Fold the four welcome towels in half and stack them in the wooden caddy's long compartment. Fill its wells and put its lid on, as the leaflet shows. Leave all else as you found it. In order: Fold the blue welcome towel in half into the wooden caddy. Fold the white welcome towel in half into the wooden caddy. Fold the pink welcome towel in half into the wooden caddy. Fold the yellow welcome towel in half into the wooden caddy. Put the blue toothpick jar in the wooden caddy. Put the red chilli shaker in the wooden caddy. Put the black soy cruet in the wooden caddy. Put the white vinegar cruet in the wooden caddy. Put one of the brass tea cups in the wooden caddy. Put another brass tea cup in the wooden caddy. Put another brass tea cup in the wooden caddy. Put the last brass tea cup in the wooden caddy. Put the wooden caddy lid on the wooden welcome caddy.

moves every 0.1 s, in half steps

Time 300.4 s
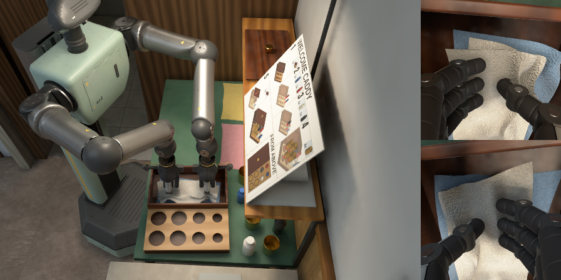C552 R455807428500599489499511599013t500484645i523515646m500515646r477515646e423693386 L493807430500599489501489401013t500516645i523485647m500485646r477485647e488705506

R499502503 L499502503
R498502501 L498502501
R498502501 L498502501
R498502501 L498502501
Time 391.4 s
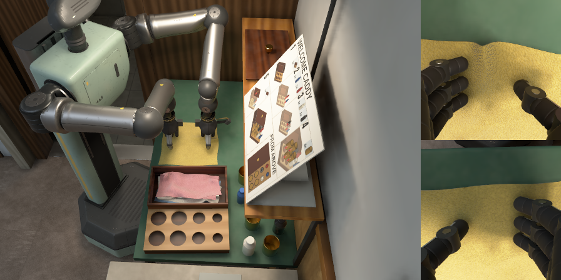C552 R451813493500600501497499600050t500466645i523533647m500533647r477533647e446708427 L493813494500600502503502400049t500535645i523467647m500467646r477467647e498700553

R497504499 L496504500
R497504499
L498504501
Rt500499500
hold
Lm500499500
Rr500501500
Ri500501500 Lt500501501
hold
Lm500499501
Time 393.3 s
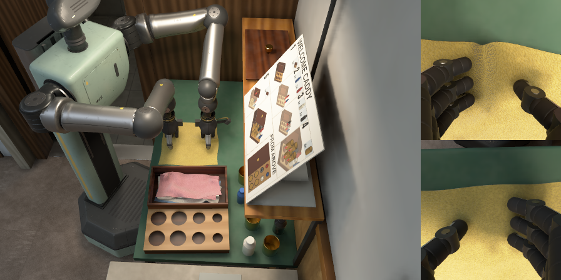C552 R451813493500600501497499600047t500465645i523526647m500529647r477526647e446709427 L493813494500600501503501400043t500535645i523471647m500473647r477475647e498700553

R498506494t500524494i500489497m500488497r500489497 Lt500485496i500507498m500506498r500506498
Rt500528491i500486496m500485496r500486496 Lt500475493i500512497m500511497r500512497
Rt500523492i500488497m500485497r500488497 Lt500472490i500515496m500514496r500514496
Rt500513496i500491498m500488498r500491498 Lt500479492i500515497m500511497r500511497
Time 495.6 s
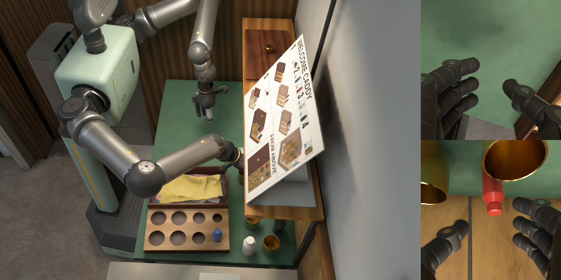C552 R541790440566574515478500598048t500467645i523532647m500532647r477532647e451704374 L491774494500600500532500405026t500522645i523479647m500479647r477479646e493679564

hold
hold
hold
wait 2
R499500498
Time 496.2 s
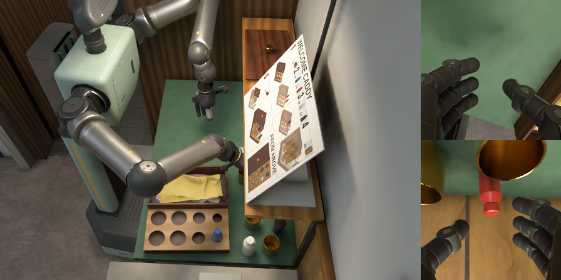C552 R541790441566574515478500597048t500467645i523532647m500532647r477532647e452705374 L491774494500600500532500405026t500522645i523479647m500479647r477479646e493679564

hold
hold
hold
R499500503t500503500i500497500m500497500r500497500
R501502504t500501500i500499500m500499500r500499500
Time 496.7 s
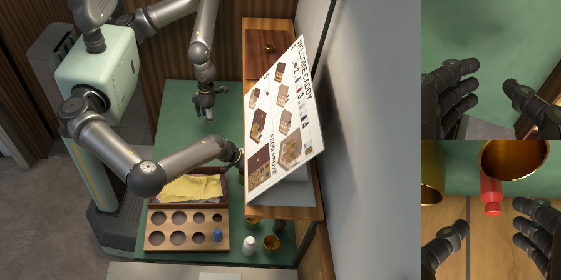C552 R541791441566574515478500597047t500467645i523531647m500532647r477532647e452705374 L491774494500600500532500405026t500522645i523479647m500479647r477479646e493679564

R506506504499502498500t500505499i500498499m500497499r500497499
R508508504t500501500i500499500m500498500r500499500
R510510503m500499500
R510512505t500506499i500497500m500497500r500497500e513506512
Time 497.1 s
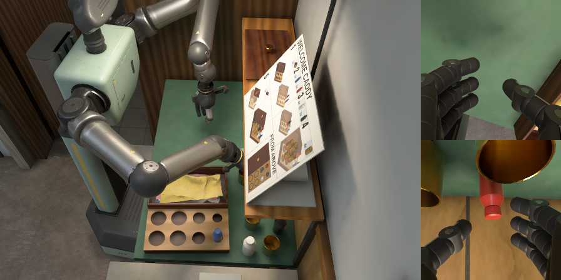C552 R543793441567573515479500598042t500469645i523529646m500529647r477530646e453706376 L491774494500600500532500405026t500522645i523479647m500479647r477479646e493679564

R511514507t500501500i500499500m500499500r500499500e514506514
R510512505t500502500i500499500m500498500r500499500e516508513
R508512504t500507499i500496499m500495499r500496499
R508508504t500501500i500499500m500499500r500499500
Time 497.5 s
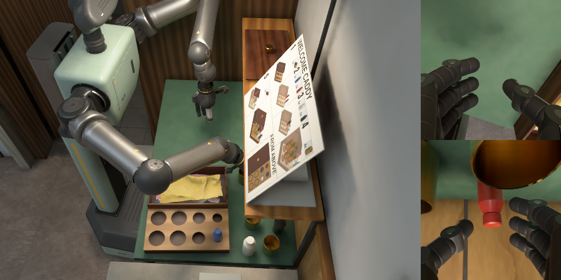C552 R546796442567573515478500598037t500472644i523528646m500527646r477528646e455707378 L491774494500600500532500405026t500522645i523479647m500479647r477479646e494678563

R505506502t500505499i500497499m500497499r500497499
R503504503t500497501i500501501m500501501r500501501
R501502502
hold
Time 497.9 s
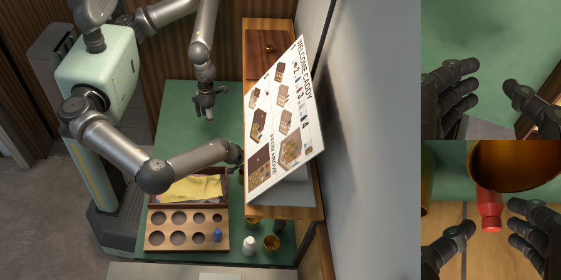C552 R547797443567573515478500598036t500473645i523527647m500527647r477527647e456708379 L491774494500600500532500405026t500522645i523479647m500479647r477479646e494678563

Rm500501500
hold
Rt500508500m500494500
Rt500506502m500493499
Rt500506502m500493499
Rt500507501m500492499
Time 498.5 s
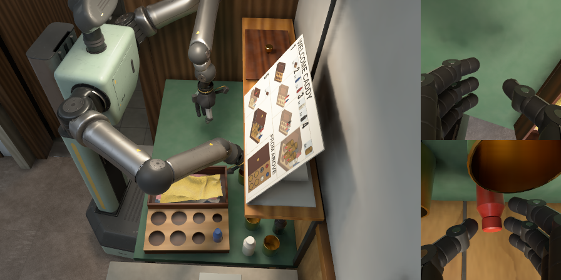C552 R547797443567573515478500598027t500477646i523527647m500521646r477528647e456708379 L491774494500600500532500405026t500522645i523479647m500479647r477479646e494678563

Rt500509500m500493499
Rt500510499m500493499
Rt500511498m500493498
Rt500512497m500492498
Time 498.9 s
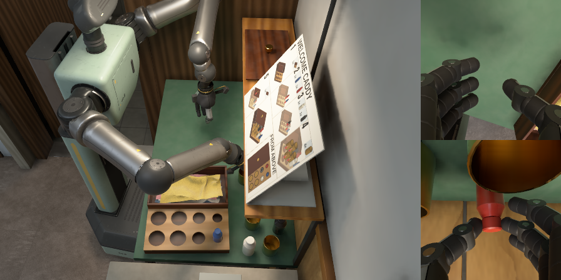C552 R547797443567573515478500598017t500483647i523527647m500518646r477528647e456708379 L491774494500600500532500405026t500522645i523479647m500479647r477479646e494678563

Rt500514495
Rt500515494
Rt500516493m500490497
Rt500516493
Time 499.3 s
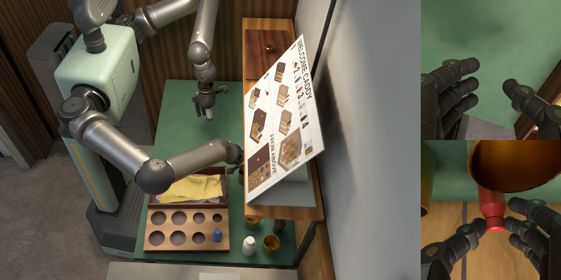C552 R547797443567573515478500598016t500488645i523527647m500522647r477528647e456708379 L491774494500600500532500405026t500522645i523479647m500479647r477479646e494678563

hold
R498498501
R497492499
R497486497
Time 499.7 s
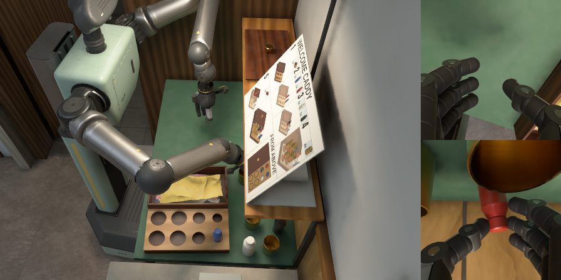C552 R547797443567573515478500598016t500491644i523527647m500525648r477528647e456708379 L491774494500600500532500405026t500522645i523479647m500479647r477479646e494678563

R494476496502500499500
R491470493
R487464488503500501500
R483464483503500501500
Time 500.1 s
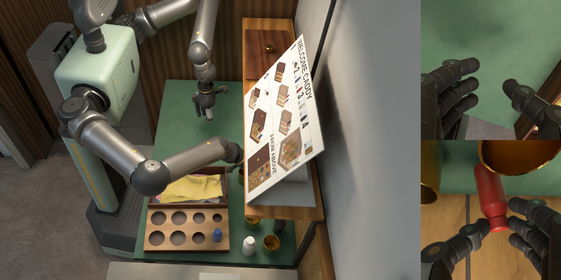C552 R545792441566573516478499598016t500491644i523527647m500525648r477528647e453706376 L491774494500600500532500405026t500522645i523479647m500479647r477479646e494678563

R477466479
R476468477502500499500
R474472478503498501500e470484477
R474472478503496501500e465484475
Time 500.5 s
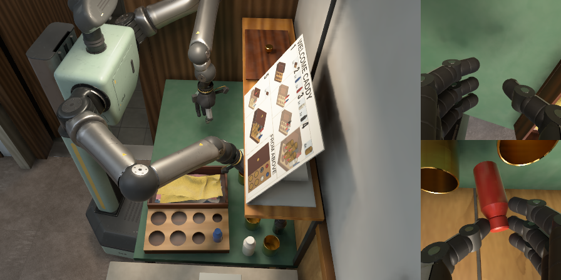C552 R541785435566573517478497597016t500491644i523527647m500525648r477528647e446702370 L491774494500600500532500405026t500522645i523479647m500479647r477479646e493678564

R472472476502494499500e465490475
R470474477502492499500
R468476478500492500500
R469478475500492500500
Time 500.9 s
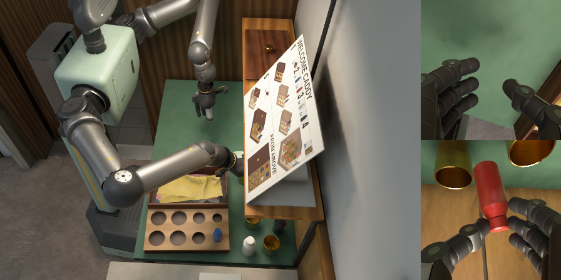C552 R535780430565573521473496596016t500491644i523527647m500525648r477528647e437700364 L491774494500600500532500405026t500522645i523479647m500479647r477479646e493679564

R469484475500492500500
R469490473500490500500
R469494473500490500500
R469496469500490500500
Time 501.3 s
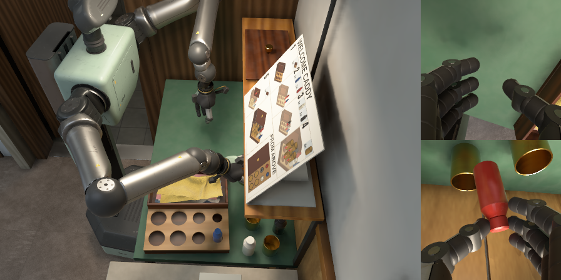C552 R528778424563573526466496594016t500491644i523527647m500525648r477528647e427701358 L491774494500600500532500405026t500522645i523479647m500479647r477479646e493679564

R468498467500490500500
R470498464500490500500
R470498464500488500500e458504486
R470498464500488500500e459504488
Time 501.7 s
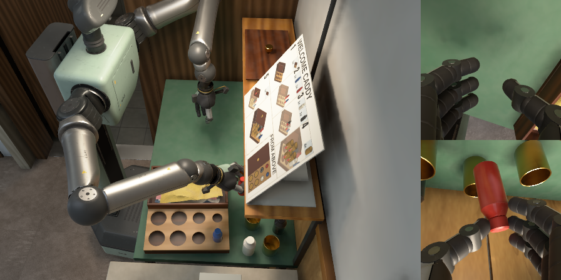C552 R522778416561573531459495591016t500491644i523527647m500525648r477528647e417703354 L491774494500600500532500405026t500522645i523479647m500479647r477479646e493678564

R470496464500490500500e460508490
R469498463500490500500e455510487
R469496463500490500500e460510491
R470498464500488500500e463508493
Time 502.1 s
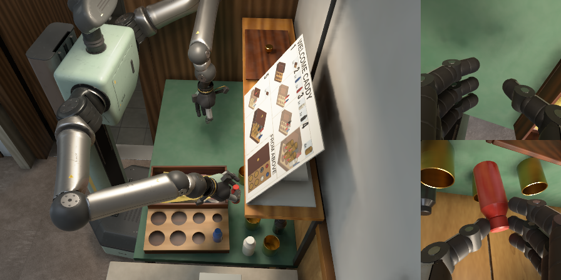C552 R515777408558573536452495587016t500491644i523527647m500525648r477528647e406705351 L491774494500600500532500405026t500522645i523479647m500479647r477479646e493678564

R471498468500488500500
R472496470500490500500
R470498473500490500500
R472498476498490501500
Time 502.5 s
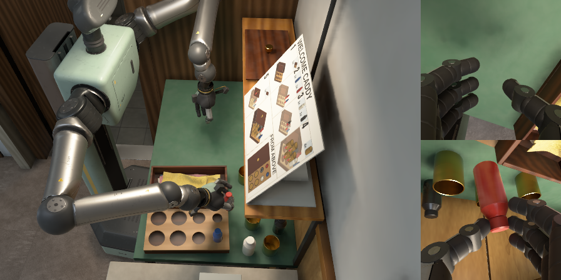C552 R509778401555573541445495583016t500491644i523527647m500525648r477528647e398707350 L491774494500600500532500405026t500522645i523479647m500479647r477479646e493679564

R474498482498490501500
R475500486500490500500
R476510488500490500500
R477520489500490500500
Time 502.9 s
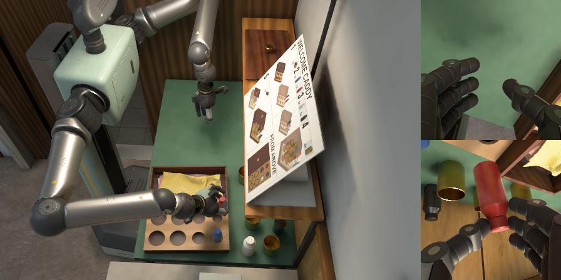C552 R504779397552573545438495579016t500491644i523527647m500525648r477528647e394709350 L491774494500600500532500405026t500522645i523479647m500479647r477479646e493679564

R479530495500490500500
R482532496500492500500
R487524499500494500500
R489516500499496498500
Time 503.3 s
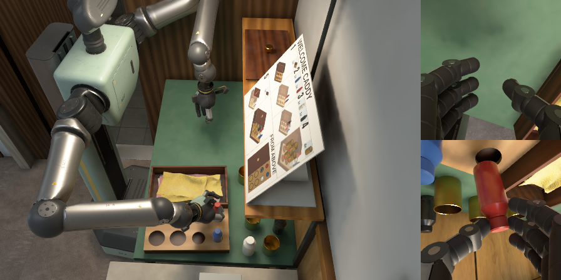C552 R500785395548573548434495575016t500491644i523527647m500525648r477528647e392711349 L491774494500600500532500405026t500522645i523479647m500479647r477479646e493679564

R494506502
hold
hold
hold
